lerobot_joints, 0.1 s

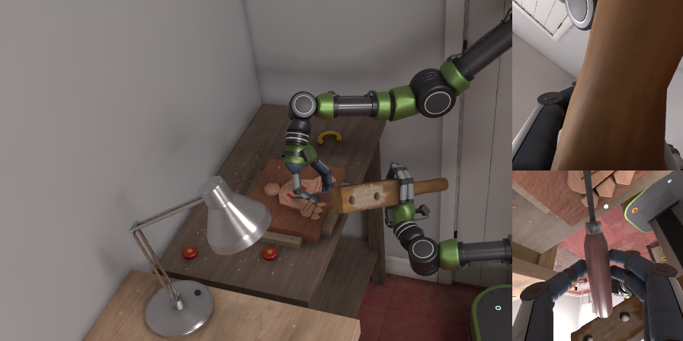R joints -11 46 55 45 -79 160, 677 40 137, -38 39 -84, -72 -69 0, 22, tips 0 -19 145, 12 20 145, -12 20 146. L joints -1 -5 90 104 -64 -123, 482 20 199, 7 -69 72, 59 -55 -59, 0, tips 0 1 142, 12 -1 142, -12 -11 145. Torso joints 607. Base. Camera 517 1301 1275, 19 -76 -63, -98 -11 -16
{"right_j1.pos": -11.1, "right_j2.pos": 46.3, "right_j3.pos": 54.6, "right_j4.pos": 45.2, "right_j5.pos": -79.0, "right_j6.pos": 159.8, "right_grip.pos": 17, "right_thumb_x.pos": 0.0, "right_thumb_y.pos": -19.0, "right_thumb_z.pos": 144.7, "right_index_x.pos": 11.5, "right_index_y.pos": 19.7, "right_index_z.pos": 145.1, "right_middle_x.pos": -11.5, "right_middle_y.pos": 20.0, "right_middle_z.pos": 145.6, "left_j1.pos": -1.4, "left_j2.pos": -5.0, "left_j3.pos": 89.5, "left_j4.pos": 103.7, "left_j5.pos": -63.8, "left_j6.pos": -123.2, "left_grip.pos": 0, "left_thumb_x.pos": 0.0, "left_thumb_y.pos": 1.4, "left_thumb_z.pos": 142.3, "left_index_x.pos": 11.5, "left_index_y.pos": -0.6, "left_index_z.pos": 142.1, "left_middle_x.pos": -11.5, "left_middle_y.pos": -11.3, "left_middle_z.pos": 144.7, "t1.pos": 606.8, "forward.pos": 0.0, "left.pos": 0.0, "turn_left.pos": 0.0}

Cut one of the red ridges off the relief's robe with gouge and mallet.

{"right_j1.pos": -11.0, "right_j2.pos": 46.3, "right_j3.pos": 54.5, "right_j4.pos": 45.3, "right_j5.pos": -79.0, "right_j6.pos": 159.7, "right_grip.pos": 5, "right_thumb_x.pos": 0.0, "right_thumb_y.pos": 4.7, "right_thumb_z.pos": 133.9, "right_index_x.pos": 11.5, "right_index_y.pos": -0.5, "right_index_z.pos": 137.0, "right_middle_x.pos": -11.5, "right_middle_y.pos": 0.7, "right_middle_z.pos": 137.5, "left_j1.pos": -3.2, "left_j2.pos": 3.6, "left_j3.pos": 78.2, "left_j4.pos": 97.8, "left_j5.pos": -76.0, "left_j6.pos": -109.6, "left_grip.pos": 0, "left_thumb_x.pos": 0.0, "left_thumb_y.pos": -15.8, "left_thumb_z.pos": 131.5, "left_index_x.pos": 11.5, "left_index_y.pos": 21.3, "left_index_z.pos": 127.2, "left_middle_x.pos": -11.5, "left_middle_y.pos": -11.1, "left_middle_z.pos": 144.7, "t1.pos": 607.0, "forward.pos": 0.0, "left.pos": 0.0, "turn_left.pos": 0.0}
